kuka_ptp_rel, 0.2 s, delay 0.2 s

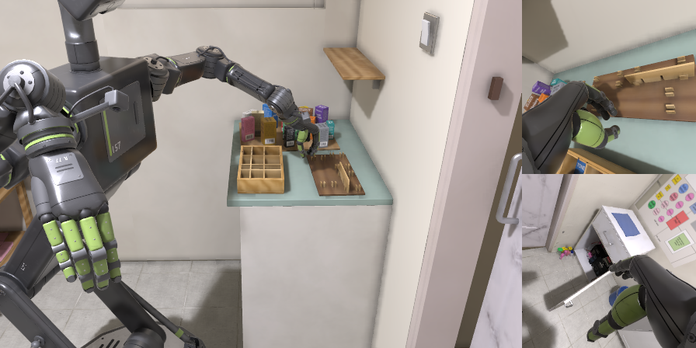R joints 142 96 -101 130 76 -111 61, 318 -442 344, 0 -1 -100, 79 -62 0, 96, tips 15 -12 123, 21 106 124, 4 106 125, -13 107 122, -28 104 102. L joints 61 84 -78 107 43 -70 87, 432 512 90, 0 1 -100, -63 -78 -1, 15, tips 15 -32 124, 23 -62 126, 6 -62 125, -10 -40 66, -21 -39 60. Torso joints 405. Base. Camera 663 -855 708, -24 86 -45, 96 27 0

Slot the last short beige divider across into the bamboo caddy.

L: PTP_REL {A1 0.59, A2 -3.22, A3 0.86, A4 -6.29, A5 3.57, A6 5.69, A7 -10.71}
L: GRIP(15.3)
